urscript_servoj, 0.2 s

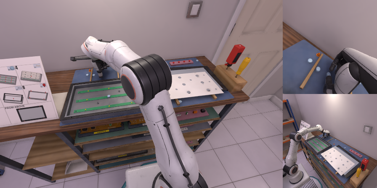R joints -24 29 78 -37 45 27, 761 271 15, 4 0 -100, 100 -1 4, 7, tips 24 46 155, 25 88 156, 9 62 105, -14 57 94, -30 55 84. Torso joints 320. Base. Head -11 46. Camera 21 141 538, 68 -14 -72, -20 -98 0
servoj([-0.4222, 0.5023, 1.3596, -0.6387, 0.7938, 0.4769])
rq_move(241)
set_thumb([0.024, 0.046, 0.155])
set_index([0.025, 0.088, 0.156])
set_middle([0.009, 0.062, 0.105])
set_ring([-0.014, 0.057, 0.094])
set_little([-0.030, 0.055, 0.084])
set_torso([0.320])
set_base([0.000, 0.000, 0.0000])
set_head([-0.2000, 0.8007])

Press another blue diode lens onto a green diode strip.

servoj([-0.4225, 0.5031, 1.3673, -0.6409, 0.7833, 0.4861])
rq_move(242)
set_thumb([0.025, 0.046, 0.155])
set_middle([0.008, 0.062, 0.105])
set_ring([-0.014, 0.058, 0.093])
